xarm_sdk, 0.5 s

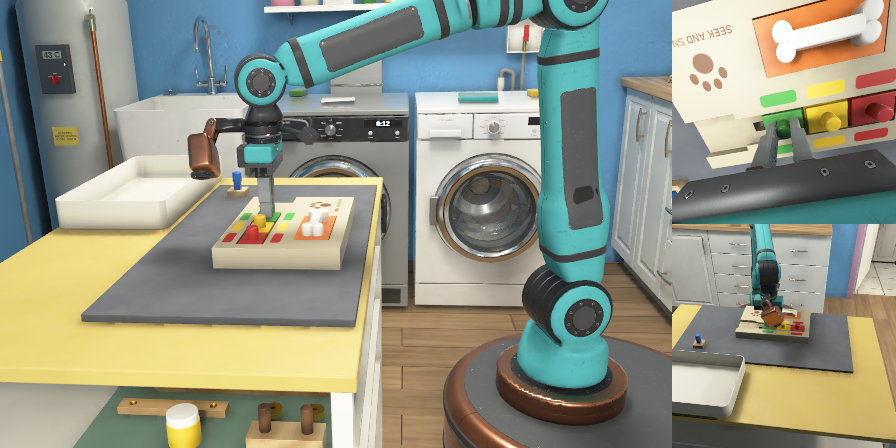R 634 130 61, 0 0 -100, 2 100 0, 18. Camera 434 1238 385, 7 -95 -30, -100 -6 -3
arm.set_servo_cartesian([633.7, 129.6, 61.4, -179.8, 0.0, 179.1])
arm.set_gripper_position(140)

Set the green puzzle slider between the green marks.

arm.set_servo_cartesian([633.5, 129.9, 61.0, -179.9, 0.0, 179.1])
arm.set_gripper_position(264)
